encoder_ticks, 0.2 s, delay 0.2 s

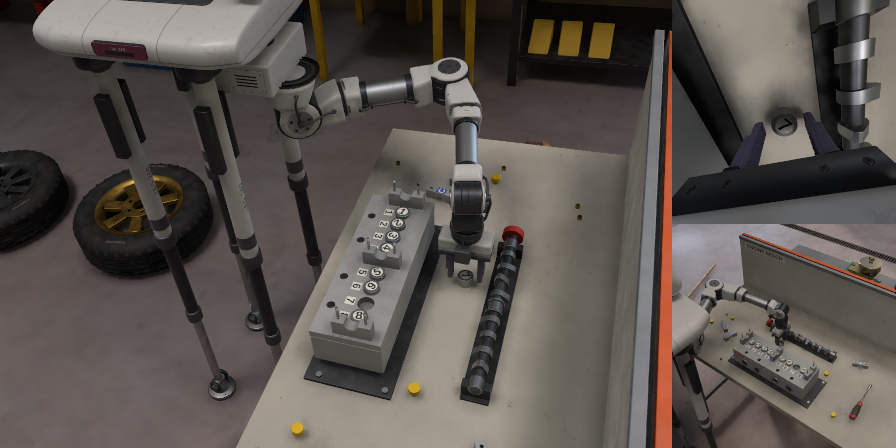R joints -31 94 97 108 88 83 13, 684 -185 851, 0 0 -100, 100 1 0, 54. Torso joints 622. Base. Camera 891 -1220 1997, -32 66 -68, 93 34 -11
1700,3116,3151,3272,3052,2987,2196,54,622,0,0,2048

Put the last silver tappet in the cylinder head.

1699,3115,3152,3272,3054,2986,2196,22,622,0,0,2048
